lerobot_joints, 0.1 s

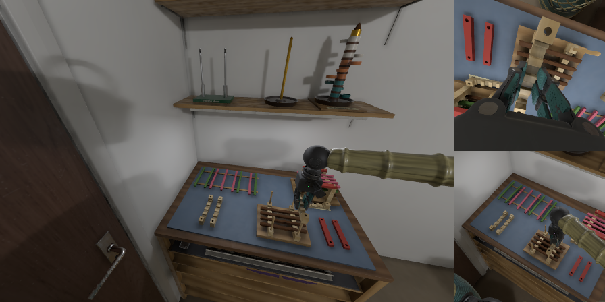R joints 141 70 36 128 -80 -78 67, 550 -375 173, 0 0 -100, 31 95 0, 22. Torso joints 671. Base. Camera 140 -11 694, 86 -9 -51, -11 -99 0
{"j1.pos": 141.3, "j2.pos": 70.4, "j3.pos": 36.3, "j4.pos": 128.0, "j5.pos": -80.4, "j6.pos": -77.8, "j7.pos": 66.9, "grip.pos": 19, "t1.pos": 671.1, "forward.pos": 0.0, "left.pos": 0.0, "turn_left.pos": 0.0}

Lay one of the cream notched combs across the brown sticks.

{"j1.pos": 140.5, "j2.pos": 70.2, "j3.pos": 35.7, "j4.pos": 128.1, "j5.pos": -81.3, "j6.pos": -76.7, "j7.pos": 67.1, "grip.pos": 16, "t1.pos": 671.1, "forward.pos": 0.0, "left.pos": 0.0, "turn_left.pos": 0.0}
